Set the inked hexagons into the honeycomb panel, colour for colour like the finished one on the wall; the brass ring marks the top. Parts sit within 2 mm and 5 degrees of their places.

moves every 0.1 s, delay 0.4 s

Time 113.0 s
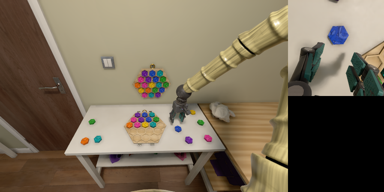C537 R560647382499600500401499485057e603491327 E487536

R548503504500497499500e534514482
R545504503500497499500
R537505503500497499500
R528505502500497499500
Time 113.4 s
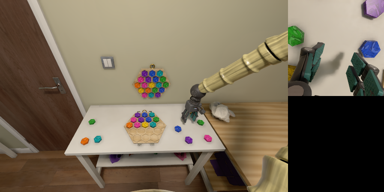C537 R581647383499600500402499481057e620496319 E487536

R519505502
R511505501500499500500e508507498
R504503500500499500500e505505499
Re500501500
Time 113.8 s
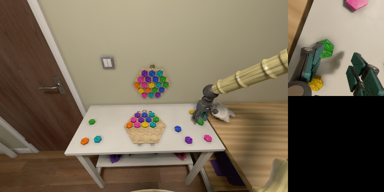C537 R600649385499600500403499476057e634502312 E487536

R499499500
hold
hold
hold
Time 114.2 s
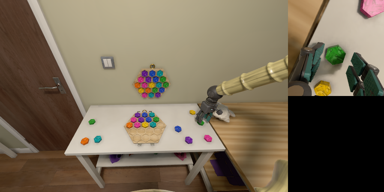C537 R606651385499600500403499474057e638505310 E487536

R499504499
R499508499500499499500
R499511500
R499512500
